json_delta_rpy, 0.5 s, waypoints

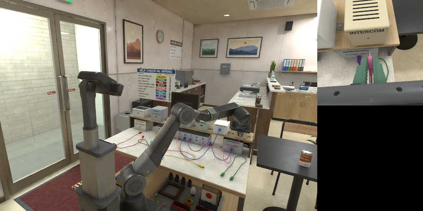R 688 -431 188, 64 2 -77, 2 -100 0, 10. Base. Camera -555 -516 656, 83 50 -24, 51 -86 2

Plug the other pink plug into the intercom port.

{"arm": {"position": {"x": 24.5, "y": 1.3, "z": 1.2}, "grip": 0.00}}
